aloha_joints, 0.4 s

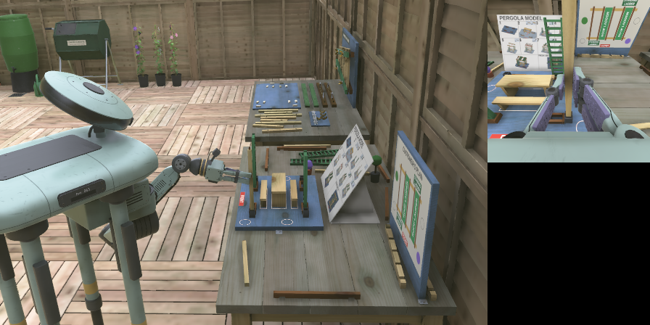R joints -81 54 61 127 86 58 17, 715 1 190, 63 -74 -24, -76 -65 0, 14. Torso joints 615. Base. Camera -473 -1183 962, 65 65 -39, 69 -72 -4
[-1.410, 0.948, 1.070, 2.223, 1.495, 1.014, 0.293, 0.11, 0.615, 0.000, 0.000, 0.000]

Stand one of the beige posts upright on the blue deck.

[-1.428, 0.916, 1.104, 2.223, 1.510, 1.018, 0.320, 0.00, 0.615, 0.000, 0.000, 0.000]
